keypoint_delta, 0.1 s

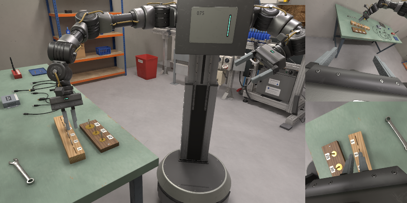R -309 429 689, 20 90 -38, -89 0 -47, 16. L 356 233 774, -87 50 -6, -22 -27 94, 110. Camera 1375, 0 42 91, 100 0 0

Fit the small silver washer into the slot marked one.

R488513488506500507508501503 L500500500
